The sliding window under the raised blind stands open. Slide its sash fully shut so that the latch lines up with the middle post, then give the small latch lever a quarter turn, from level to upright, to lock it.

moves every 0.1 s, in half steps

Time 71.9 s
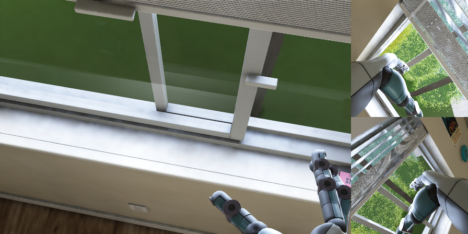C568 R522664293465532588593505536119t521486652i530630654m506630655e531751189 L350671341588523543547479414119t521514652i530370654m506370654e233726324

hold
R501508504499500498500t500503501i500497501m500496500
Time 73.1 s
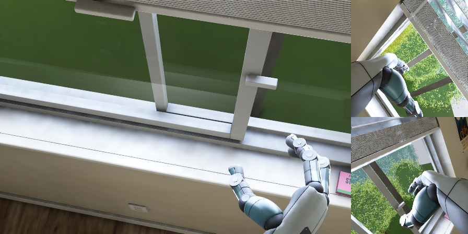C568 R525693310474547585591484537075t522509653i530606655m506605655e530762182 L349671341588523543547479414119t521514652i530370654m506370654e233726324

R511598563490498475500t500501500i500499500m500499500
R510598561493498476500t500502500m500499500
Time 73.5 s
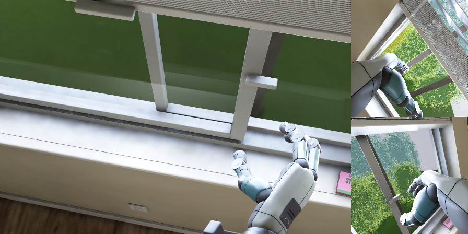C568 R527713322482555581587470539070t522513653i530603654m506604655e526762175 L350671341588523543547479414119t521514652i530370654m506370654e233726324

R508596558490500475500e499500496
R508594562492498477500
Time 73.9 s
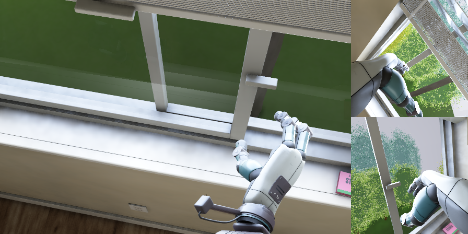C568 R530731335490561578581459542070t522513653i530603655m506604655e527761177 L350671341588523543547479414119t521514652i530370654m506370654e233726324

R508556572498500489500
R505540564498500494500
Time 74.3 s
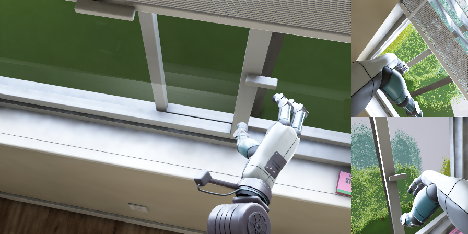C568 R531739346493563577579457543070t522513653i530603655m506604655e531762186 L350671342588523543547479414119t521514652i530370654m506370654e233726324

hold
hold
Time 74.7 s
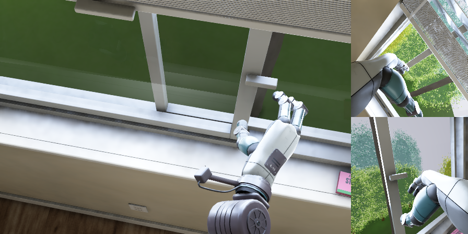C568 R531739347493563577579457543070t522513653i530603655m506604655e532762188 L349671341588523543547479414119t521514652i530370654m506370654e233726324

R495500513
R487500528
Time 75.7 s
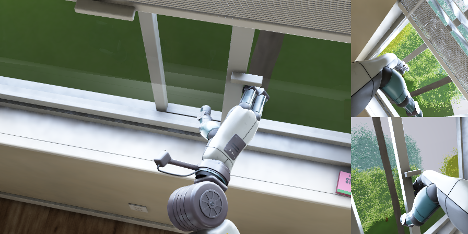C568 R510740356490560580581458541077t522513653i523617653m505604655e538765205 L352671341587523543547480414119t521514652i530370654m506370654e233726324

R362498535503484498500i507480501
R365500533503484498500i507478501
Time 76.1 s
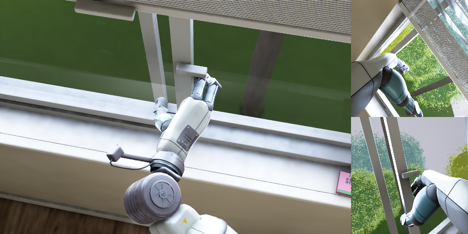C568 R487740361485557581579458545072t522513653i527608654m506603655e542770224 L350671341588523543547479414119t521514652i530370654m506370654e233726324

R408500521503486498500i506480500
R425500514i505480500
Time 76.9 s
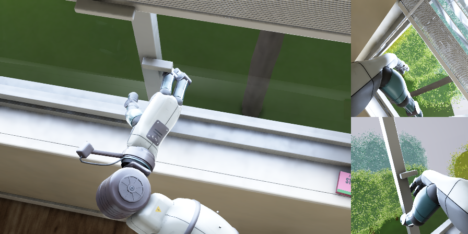C568 R474740364483555581579458545071t522513653i530606655m506603655e542772243 L352671341587523543547479414119t521514652i530370654m506370654e233726324

hold
Ri503480499
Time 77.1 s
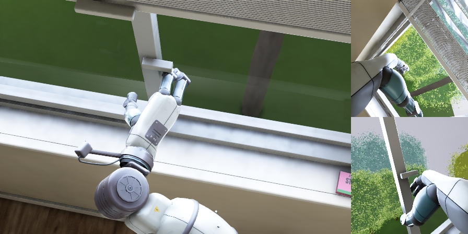C568 R474740364483555581579458545071t522513653i529607655m506603655e542772243 L351671341588523543547479414119t521514652i530370654m506370654e233726324

hold
R476500507501492497500i504478498
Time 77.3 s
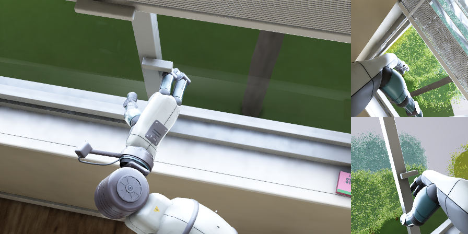C568 R474740364483555582579458545071t522513653i529606655m506603655e542772243 L351671341588523543547479414119t521514652i530370654m506370654e233726324

R481498503503494501500i504478498
R491492501504498507500i504478498
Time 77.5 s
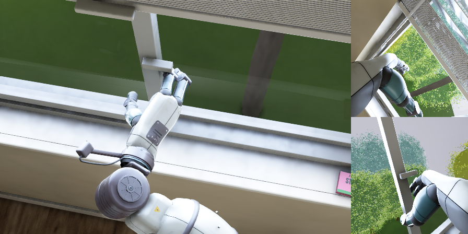C568 R474740364482554582580459544070t522513653i530604654m506603655e542772242 L351671341588523543547479414119t521514652i530370654m506370654e233726324

R506486494507502514500i503478498
R510474486512506521500
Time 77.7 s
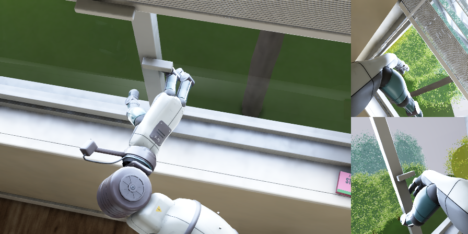C568 R476738364481551584584464541066t522513653i532595654m506603655e542772241 L350671342588523542547479414119t521514652i530370654m506370654e233726324

R502458474514510524500i501485498
R493450476512510525500i501493499e500488514
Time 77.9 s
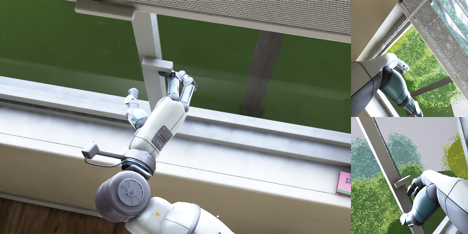C568 R476734362480544587588470536062t522513653i533589653m506603655e542772240 L350671341588523543547479414119t521514652i530370654m506370654e232726324

R490448485510508522500i501498500e499488530
R493450493507506517500i501503501
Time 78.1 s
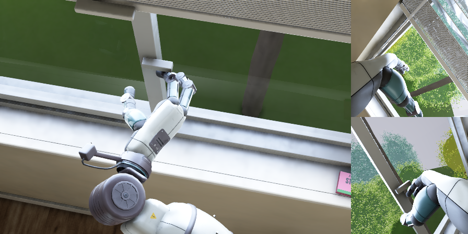C568 R475729360479540589592476532061t522513653i532586653m506603655e542770242 L350671341588523543547479414119t521514652i530370654m506370654e233726324

R493450497504502509500i501507501
R492446496504500502500i501511501
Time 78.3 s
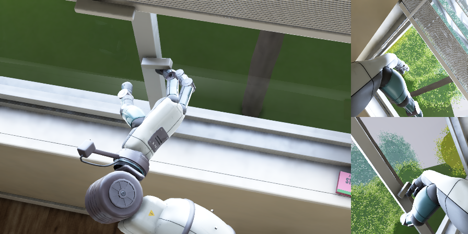C568 R475725360478539590593479531062t522513653i531588654m506603655e541770246 L350671342588523543547479414119t521514652i530370654m506370654e233726324

R487448492503500501500i501513501
R482448488503502501500i500514501
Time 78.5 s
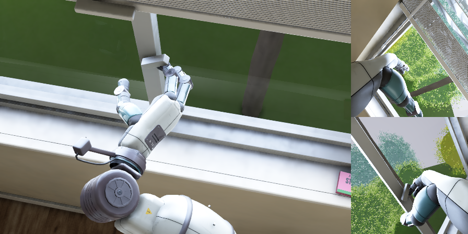C568 R474720360478538590593481531066t522513653i530597655m506603655e541769250 L350671342588523543547479414119t521514652i530370654m506370654e233726324

R475454488i501512500
R466458489503500498500i502507500
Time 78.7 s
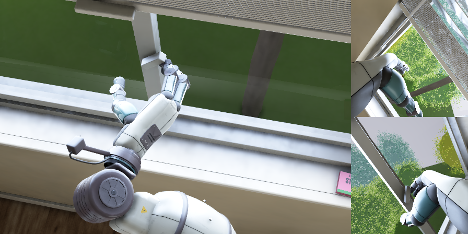C568 R472717359479538590594482530071t522513653i528607655m506603655e540767255 L350671342588523543547479414119t521514652i530370654m506370654e233726324

R458464492i504502500
R456472496505500497500i504497500
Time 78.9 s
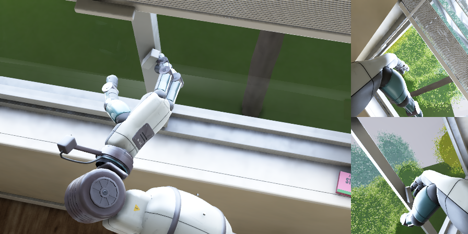C568 R469714358479537590594482529075t522513653i528614654m506603655e539766260 L350671342588523543547479414119t521514652i530370654m506370654e233726324

R456480499i505492500
R458486502503498498500i505488500e487482538
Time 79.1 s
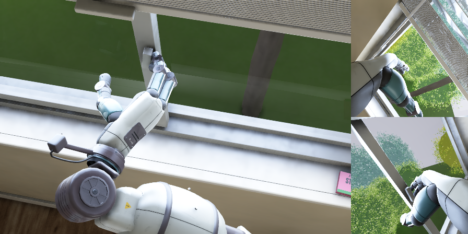C568 R466713358480536591594482528078t522513653i528617653m505606655e537764266 L350671342588523543547479414119t521514652i530370654m506370654e233726324

R459488504i505484501
R461490503i505479501
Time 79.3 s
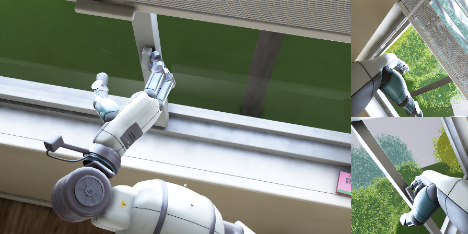C568 R465712358480536591595484527080t522513653i530617653m504609655e536762268 L352671341588523543547479414119t521514652i530370654m506370654e233726324

R462492504i504475501m502493500
Ri503473500m503491499
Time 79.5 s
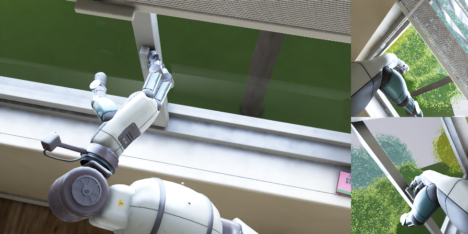C568 R464712358480536591595484527080t521513653i530618653m504610655e536762270 L352671341587523543547479414119t521514652i530370654m506370654e233726324

Ri503470500m503490499
Ri502468500m503489499
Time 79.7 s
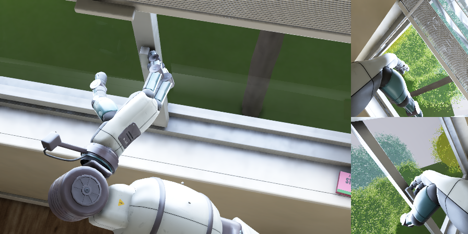C568 R465712358481536591595484526079t521513653i530617653m505609655e536762271 L352671341587523543547479414119t521514652i530370654m506370654e233726324

Ri502466499m503488499
Ri502464498m503487499
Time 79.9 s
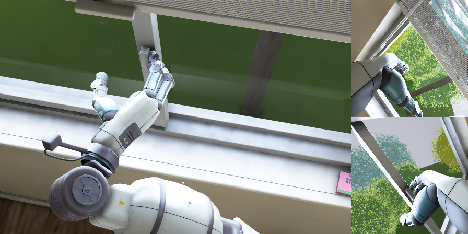C568 R465712358481536591595484526078t521513653i530615654m505608655e536762271 L352671341587523543547479414119t521514652i530370654m506370654e233726324

Ri501462498m503487499
Ri501460497m503487499
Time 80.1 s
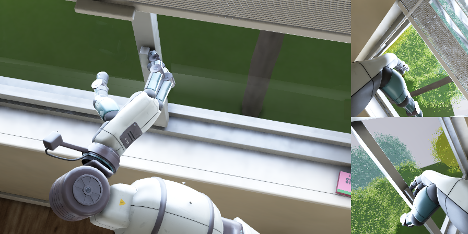C568 R465712359481536591595484526076t521513653i531614654m506606655e536762270 L352671341587523543547479414119t521514652i530370654m506370654e233726324

Ri500459496m502487498
R465494502t500494500i501465498m502494499
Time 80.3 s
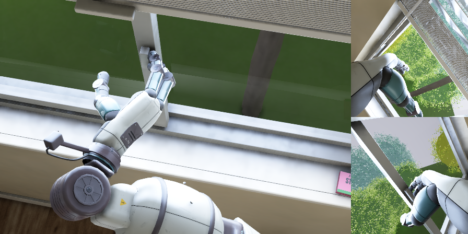C568 R466712359481536591595484526075t521513653i531612654m506605655e536762270 L352671342587523543547479414119t521514652i530370654m506370654e233726324

R476494497t500490500i501468499m502499499
R495496489t500488500i501473500m502505500
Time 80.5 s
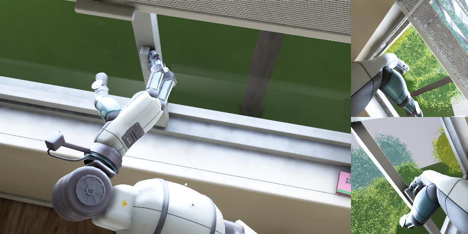C568 R466712358480536591595483527081t521505653i531611655m507604654e536762269 L351671342588523543547479414119t521514652i530370654m506370654e233726324

R519498475499492491500t500489500i501478501m502512500
R539498454497492488500t500492500i501482502m500514501
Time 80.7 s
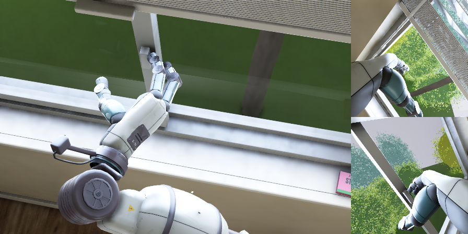C568 R469712356480537591594481529087t521498653i532599656m508613655e538764263 L350671342588523542547479414119t521514652i530370654m506370654e233726324

R547500423490490482500i500490501m498511500
R549500404485490478500t500498500i499513501
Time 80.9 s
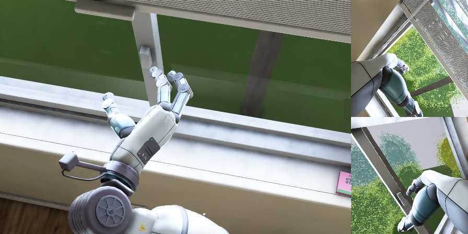C568 R473712348479542589592477532090t521496653i532594657m507620655e541765251 L349671341588523542547479414119t521514652i530370654m506370654e232726324

R545500402483490478500i498524499
R536500418484490480500i498522498
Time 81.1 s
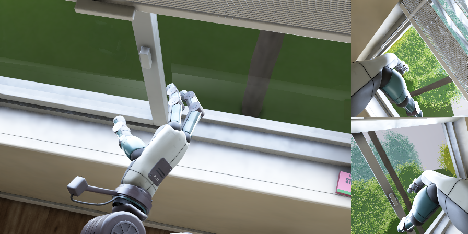C568 R478712338480548585589472537100t521495653i530612657m506621654e542765237 L350671341588523542547479414119t521514652i530370654m506370654e232726324

R523500441487492485500i499513497
R514500464492496491500
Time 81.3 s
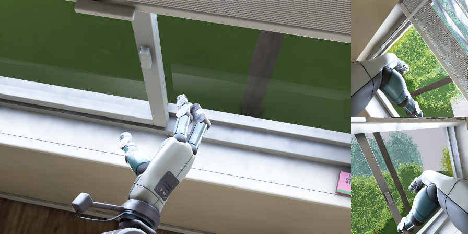C568 R480712332480552583586469540104t521495653i530619655m506621654e541765226 L350671341588523542547479414119t521514652i530370654m506370654e233726324

R506500484495498496500
Ri500501500
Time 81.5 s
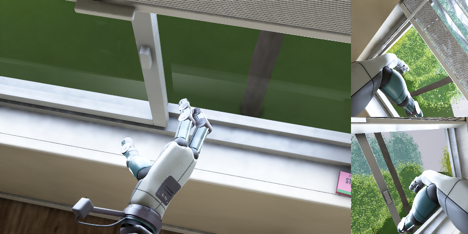C568 R481712331481554582586468541105t521495653i530620654m506621654e541765223 L349671341588523542547479414119t521514652i530370654m506370654e233726324

hold
hold
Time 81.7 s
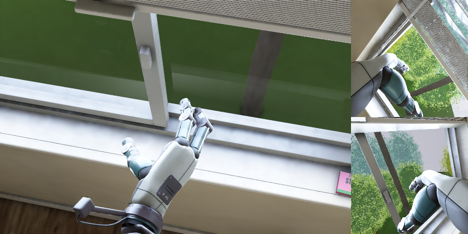C568 R481713331481554582586469541105t521495653i530621655m506621654e541765223 L350671342588523542547479414119t521514652i530370654m506370654e233726324

hold
hold
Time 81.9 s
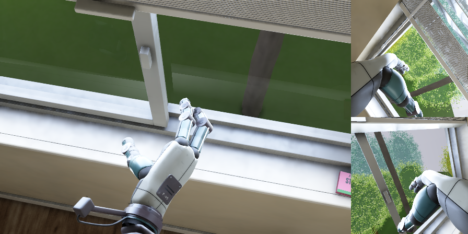C568 R481712331481554582586469541105t521495653i530621655m506621654e541765223 L350671341588523542547479414119t521514652i530370654m506370654e233726324

hold
hold
hold
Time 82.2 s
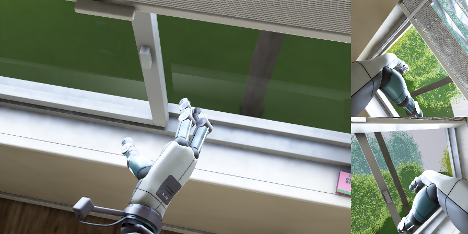C568 R481712331481554582586469541105t521495653i530621655m506621654e541765223 L350671341588523542547479414119t521514652i530370654m506370654e233726324

hold
R498498501
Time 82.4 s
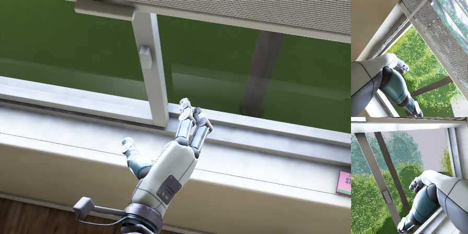C568 R481713331481554582586469541105t521495653i530621655m506621654e541765223 L350671341588523542547479414119t521514652i530370654m506370654e233726324

hold
hold
